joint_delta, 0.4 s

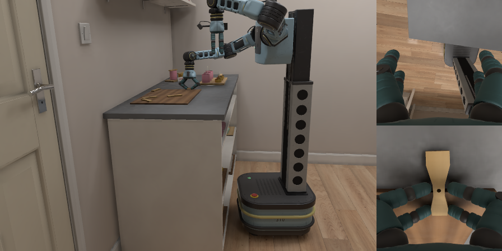R joints 56 47 -64 87 -105 82 43, 517 -228 820, 3 17 -99, -99 15 0, 18, tips 19 -17 109, 19 18 109, -19 19 109, -19 -18 109. L joints 144 75 -117 124 -64 104 -41, 349 291 1095, 0 0 -100, 0 -100 0, 112, tips 19 66 131, 19 -66 131, -19 -66 131, -19 66 131. Torso joints 672. Base. Camera 393 1845 1171, 7 -96 -27, -100 -6 -4

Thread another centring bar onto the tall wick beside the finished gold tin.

R500498499497499500499489t500504500i500492500m500501500r500499500 L500499500499500500500500 B500500500
